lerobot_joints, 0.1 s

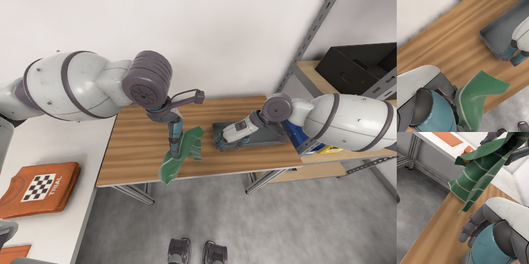R joints 94 56 -92 122 97 -52 -45, 498 -93 888, 1 1 -100, -20 98 0, 45, tips 21 25 153, 30 90 155, 6 91 154. L joints 92 52 -71 143 80 -102 98, 393 110 1016, -54 -11 -84, -82 -16 55, 13, tips 18 -40 153, 30 -75 155, 6 -71 153. Torso joints 481. Camera 186 9 1433, 57 7 -82, 13 -99 0
{"right_j1.pos": 93.9, "right_j2.pos": 56.3, "right_j3.pos": -91.6, "right_j4.pos": 121.8, "right_j5.pos": 97.0, "right_j6.pos": -51.5, "right_j7.pos": -45.4, "right_grip.pos": 37, "right_thumb_x.pos": 21.3, "right_thumb_y.pos": 25.3, "right_thumb_z.pos": 153.2, "right_index_x.pos": 29.7, "right_index_y.pos": 90.0, "right_index_z.pos": 154.8, "right_middle_x.pos": 5.8, "right_middle_y.pos": 90.5, "right_middle_z.pos": 154.5, "left_j1.pos": 91.7, "left_j2.pos": 52.1, "left_j3.pos": -71.1, "left_j4.pos": 142.8, "left_j5.pos": 80.1, "left_j6.pos": -101.9, "left_j7.pos": 98.4, "left_grip.pos": 11, "left_thumb_x.pos": 18.0, "left_thumb_y.pos": -39.6, "left_thumb_z.pos": 153.4, "left_index_x.pos": 29.6, "left_index_y.pos": -75.3, "left_index_z.pos": 155.4, "left_middle_x.pos": 6.1, "left_middle_y.pos": -70.8, "left_middle_z.pos": 153.4, "t1.pos": 481.3}

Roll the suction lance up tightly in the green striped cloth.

{"right_j1.pos": 94.1, "right_j2.pos": 56.3, "right_j3.pos": -91.5, "right_j4.pos": 121.9, "right_j5.pos": 97.0, "right_j6.pos": -51.6, "right_j7.pos": -45.3, "right_grip.pos": 37, "right_thumb_x.pos": 21.4, "right_thumb_y.pos": 25.1, "right_thumb_z.pos": 153.1, "right_index_x.pos": 29.9, "right_index_y.pos": 90.2, "right_index_z.pos": 155.0, "right_middle_x.pos": 5.7, "right_middle_y.pos": 91.1, "right_middle_z.pos": 155.0, "left_j1.pos": 90.0, "left_j2.pos": 52.6, "left_j3.pos": -72.2, "left_j4.pos": 141.4, "left_j5.pos": 78.1, "left_j6.pos": -100.3, "left_j7.pos": 96.6, "left_grip.pos": 0, "left_thumb_x.pos": 24.3, "left_thumb_y.pos": -65.5, "left_thumb_z.pos": 144.9, "left_index_x.pos": 28.9, "left_index_y.pos": -56.9, "left_index_z.pos": 149.3, "left_middle_x.pos": 6.6, "left_middle_y.pos": -66.4, "left_middle_z.pos": 150.8, "t1.pos": 480.3}
